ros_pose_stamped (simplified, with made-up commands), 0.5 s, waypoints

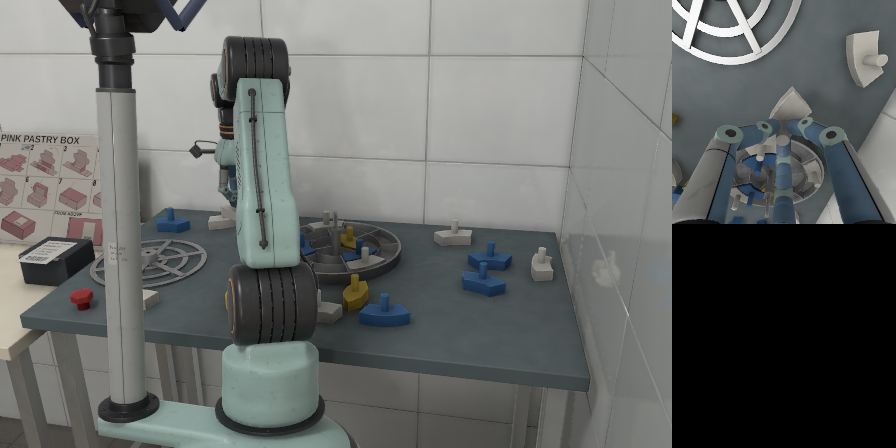R 456 250 120, 1 0 -100, 94 -35 0, 10, tips 0 -14 146, 10 5 146, -12 7 146. Base. Camera -802 -294 600, 90 23 -37, 23 -97 -2
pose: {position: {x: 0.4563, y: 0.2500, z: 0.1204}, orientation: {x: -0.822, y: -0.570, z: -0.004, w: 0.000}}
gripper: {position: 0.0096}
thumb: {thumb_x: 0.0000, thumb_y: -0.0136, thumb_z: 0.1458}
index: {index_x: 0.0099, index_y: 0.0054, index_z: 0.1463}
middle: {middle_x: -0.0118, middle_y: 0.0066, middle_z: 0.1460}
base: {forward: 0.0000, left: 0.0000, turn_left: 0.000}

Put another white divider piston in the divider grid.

pose: {position: {x: 0.3930, y: 0.1469, z: 0.1309}, orientation: {x: -0.872, y: -0.490, z: 0.000, w: -0.001}}
gripper: {position: 0.0000}
thumb: {thumb_x: 0.0000, thumb_y: -0.0019, thumb_z: 0.1399}
index: {index_x: -0.0059, index_y: -0.0028, index_z: 0.1364}
middle: {middle_x: 0.0030, middle_y: -0.0016, middle_z: 0.1371}
